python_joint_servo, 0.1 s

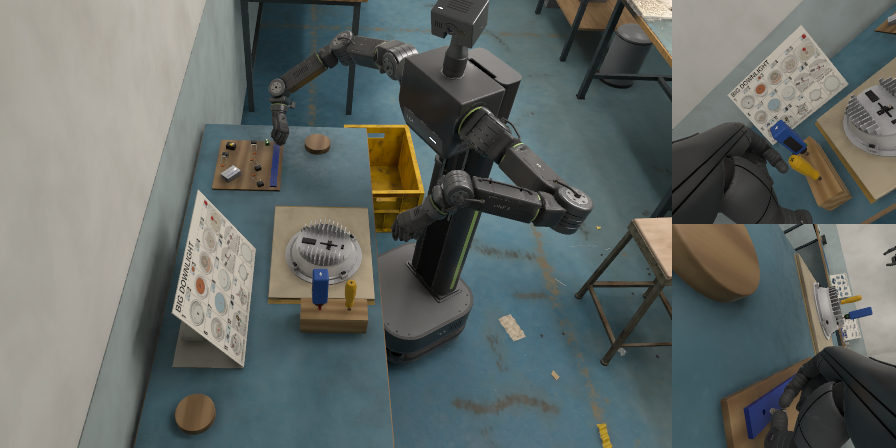R joints -4 74 -27 68 143 -58 -148, 386 -492 15, 47 5 -88, 3 100 7, 0, tips 15 29 91, 16 46 91, 5 36 59, -9 34 53, -18 33 48. L joints 131 93 -117 127 90 -66 11, 419 326 322, 0 0 -100, -91 42 0, 25, tips 13 -13 105, 13 -65 105, 5 -36 63, -8 -34 55, -18 -33 50. Torso joints 788. Base. Camera 1116 1035 1410, -38 -56 -74, -86 51 5
right.servo_j([-0.066, 1.285, -0.466, 1.191, 2.498, -1.013, -2.580])
right.gripper.move(0.000)
right.move_thumb(0.015, 0.029, 0.091)
right.move_index(0.016, 0.046, 0.091)
right.move_middle(0.005, 0.036, 0.059)
right.move_ring(-0.009, 0.034, 0.053)
right.move_little(-0.018, 0.033, 0.048)
left.servo_j([2.283, 1.620, -2.038, 2.211, 1.575, -1.154, 0.193])
left.gripper.move(0.025)
left.move_thumb(0.013, -0.013, 0.105)
left.move_index(0.013, -0.065, 0.105)
left.move_middle(0.005, -0.036, 0.063)
left.move_ring(-0.008, -0.034, 0.055)
left.move_little(-0.018, -0.033, 0.050)
torso.move(0.788)
base.move(0.000, 0.000, 0.000)

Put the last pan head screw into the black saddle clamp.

right.servo_j([-0.063, 1.293, -0.469, 1.216, 2.490, -1.010, -2.570])
right.move_thumb(0.015, 0.030, 0.090)
right.move_index(0.015, 0.045, 0.091)
left.move_middle(0.005, -0.036, 0.062)
left.move_ring(-0.009, -0.034, 0.055)
left.move_little(-0.017, -0.033, 0.050)
